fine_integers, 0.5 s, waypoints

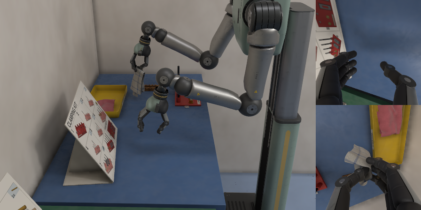R 611 -303 1033, 29 0 -96, 96 -2 29, 0, tips 0 -7 143, 23 4 145, 0 11 148, -23 4 145. L 499 247 966, 27 4 -96, -96 2 -27, 56, tips 0 38 145, 23 -36 147, 0 -36 146, -23 -36 147. Base. Camera 388 1548 1699, 5 -90 -43, -100 -5 -2
61075,-30298,103290,20818,20399,3077,17,0,-713,14339,2303,398,14454,0,1073,14757,-2303,387,14534,49932,24733,96559,-20477,20682,-2427,5585,0,3770,14478,2303,-3562,14688,0,-3585,14625,-2303,-3559,14676,0,0,0

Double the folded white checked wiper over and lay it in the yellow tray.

61026,-30407,103301,20821,20404,3068,0,0,-315,14182,2303,304,14366,0,361,14453,-2303,313,14477,49864,24679,96590,-20480,20680,-2450,5600,0,3779,14471,2303,-3566,14651,0,-3596,14618,-2303,-3528,14673,8428,-4635,137
